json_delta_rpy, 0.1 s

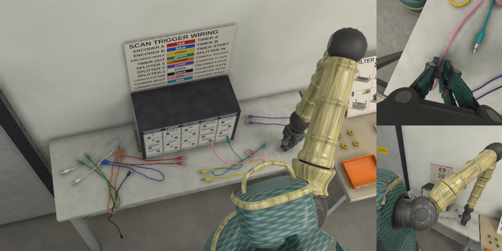R 333 -609 33, -1 -1 -100, 99 -16 0, 11. Base. Camera 11 339 1729, 36 -34 -87, -65 -76 3

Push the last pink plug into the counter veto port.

{"arm": {"position": {"x": 1.2, "y": 3.5, "z": 22.9}, "grip": 0.00}}
